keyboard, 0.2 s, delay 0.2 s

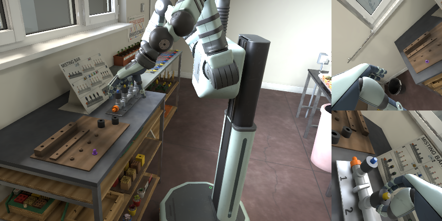R -211 551 1438, 0 100 0, -98 0 -21, 27, tips 8 20 104, 20 60 105, 5 59 104, -9 35 48. L -103 317 766, 0 100 0, 100 0 6, 81, tips 13 10 103, 18 -89 104, 3 -89 105, -11 -90 102. Base. Camera 662, 2 43 90, 100 -5 0

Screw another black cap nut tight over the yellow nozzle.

R> e19 x15 middle 0 -1 0
